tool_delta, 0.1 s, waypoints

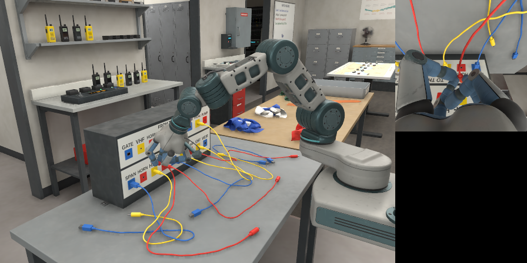R -132 422 946, -41 86 30, -91 -36 -23, 21, tips 0 -25 127, -23 0 98, 0 16 155, -19 0 156. Base. Camera 571, -1 31 95, 100 2 0

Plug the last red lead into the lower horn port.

R495504505499501500486i500500500m500480488r520500489 B500500500
